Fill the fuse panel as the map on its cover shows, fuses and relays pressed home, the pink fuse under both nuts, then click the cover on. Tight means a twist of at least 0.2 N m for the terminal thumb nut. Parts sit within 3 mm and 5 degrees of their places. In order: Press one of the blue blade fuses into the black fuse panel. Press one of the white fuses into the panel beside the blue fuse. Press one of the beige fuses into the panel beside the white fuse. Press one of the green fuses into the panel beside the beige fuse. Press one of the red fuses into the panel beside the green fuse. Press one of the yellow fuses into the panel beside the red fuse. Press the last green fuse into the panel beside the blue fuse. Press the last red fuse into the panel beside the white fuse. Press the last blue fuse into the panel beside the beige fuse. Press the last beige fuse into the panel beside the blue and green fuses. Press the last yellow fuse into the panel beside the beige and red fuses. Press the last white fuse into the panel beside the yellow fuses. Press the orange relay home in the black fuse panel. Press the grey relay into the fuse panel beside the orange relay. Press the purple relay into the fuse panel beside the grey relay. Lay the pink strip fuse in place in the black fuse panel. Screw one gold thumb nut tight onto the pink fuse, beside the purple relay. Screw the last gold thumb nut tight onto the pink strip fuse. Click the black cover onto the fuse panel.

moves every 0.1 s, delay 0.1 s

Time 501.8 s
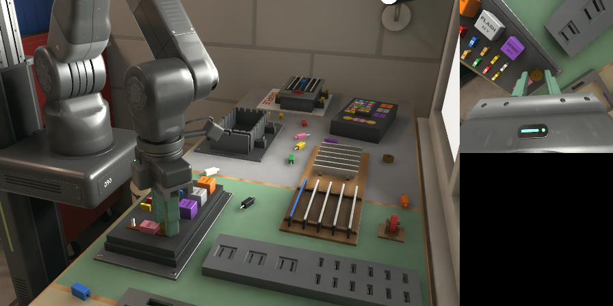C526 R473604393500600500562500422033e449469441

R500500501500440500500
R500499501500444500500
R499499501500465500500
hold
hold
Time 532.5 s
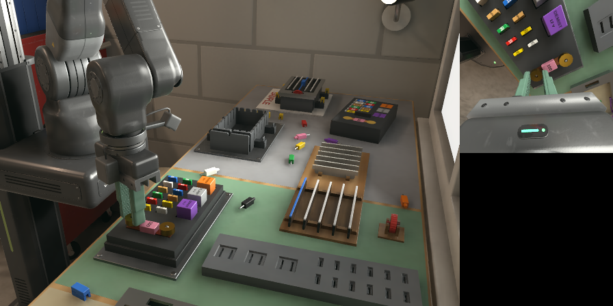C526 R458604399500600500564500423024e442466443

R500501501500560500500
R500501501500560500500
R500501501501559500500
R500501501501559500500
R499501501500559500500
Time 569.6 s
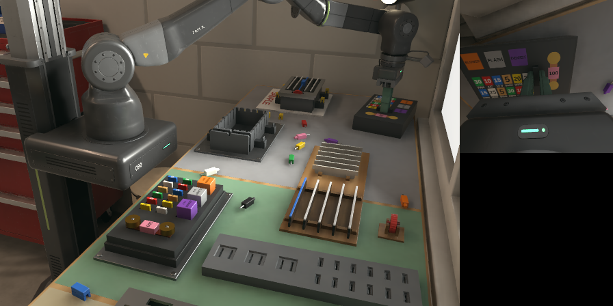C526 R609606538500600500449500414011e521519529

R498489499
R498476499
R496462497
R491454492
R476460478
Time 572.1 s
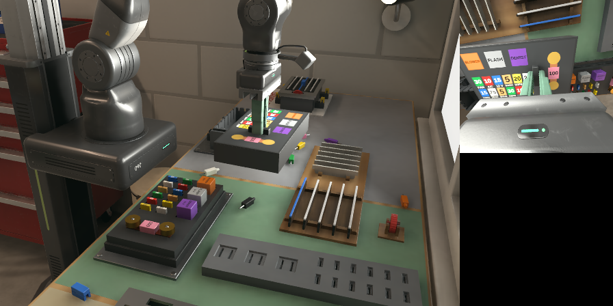C526 R508585443501600501461501408011e458460485

R454498456499498500500
R454499456499498500500
R454499456500498501500
R454499456500498501500
R455500456499498501500
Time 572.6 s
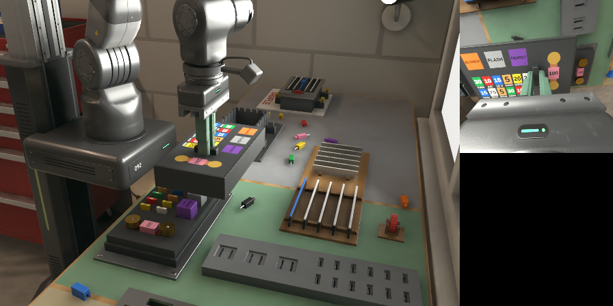C526 R483584419501600501465501406011e450460476

R459502460
R466504467500499500500
R479508480
R491511491
R498508497
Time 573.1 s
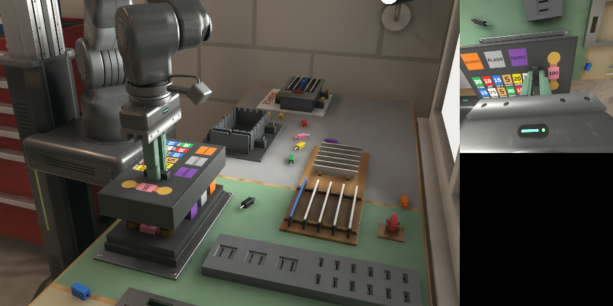C526 R468588405501600501466501406011e448462467

hold
hold
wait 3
R501499502
R501499503
hold
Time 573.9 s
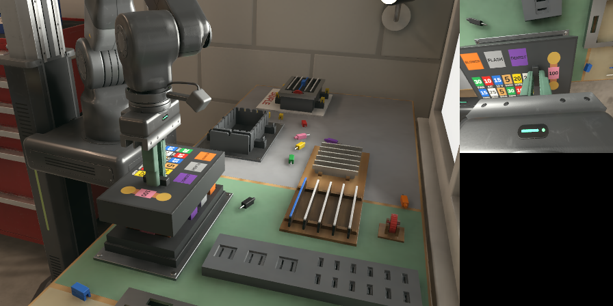C526 R468589405500600500466500406011e449463465

R500499501
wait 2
R500499500
R501500499
R501505500
R500511501
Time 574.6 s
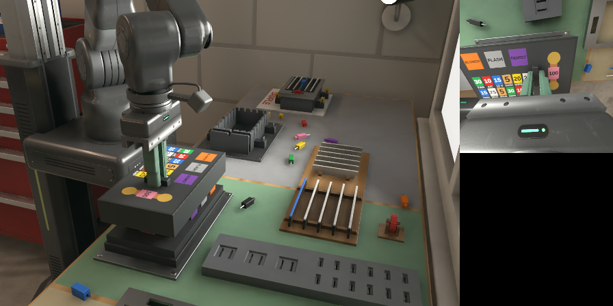C526 R468590404500600500466500406011e449463464

R500514501
R500513501
R500511501
R499510501
R499509501
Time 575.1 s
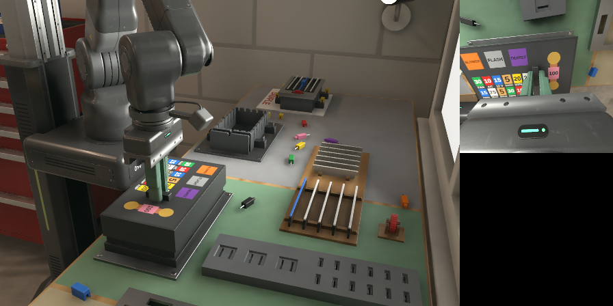C526 R468597404500600500466500406011e452466460

R500508501
R500509501
R500509501
R500509501499501500500
hold
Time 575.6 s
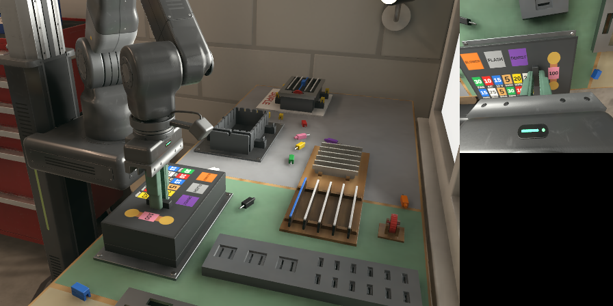C526 R468600405500600500466500406011e454467457

R500505500
R500501500
R500500500
hold
hold
R500499501500500500500
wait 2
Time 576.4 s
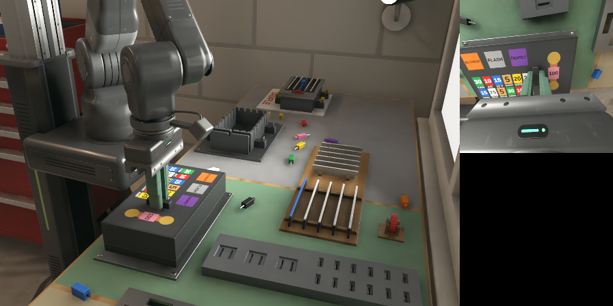C526 R468600405500600500466500406011e454467458

hold
R500500501500500500529
hold
hold
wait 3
R499495500
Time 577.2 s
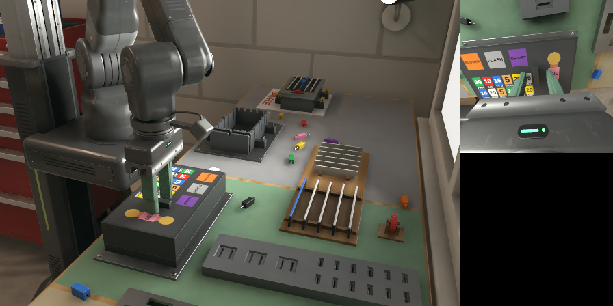C526 R468601405500600500466500406040e454467458

R499487500
R500477500500501500540
R500465501
R500457501
R500456501
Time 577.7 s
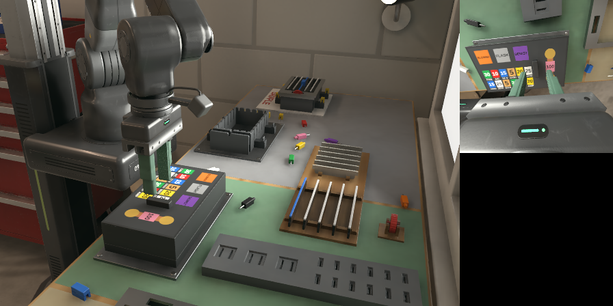C526 R468586404500600500466500406051e448462467

R500462501
R500472501
R500483501
R500493501
hold
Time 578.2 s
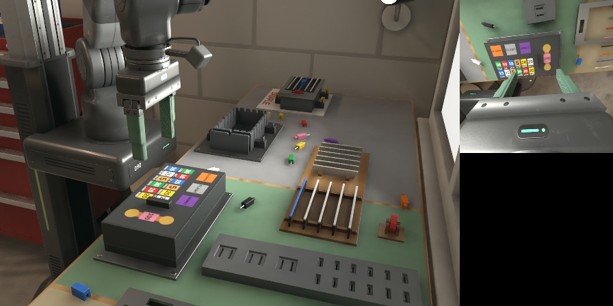C526 R468573404500600500466500406080e443459474

hold
hold
hold
hold
hold
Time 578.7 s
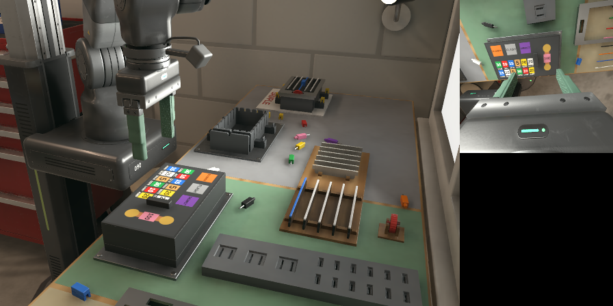C526 R468573404500600500466500406080e443459474

hold
hold
hold
hold
hold
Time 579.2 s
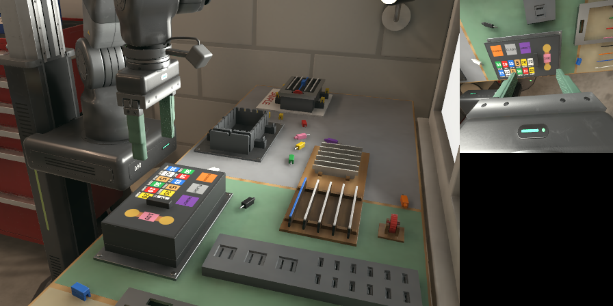C526 R468573404500600500466500406080e443459474

done
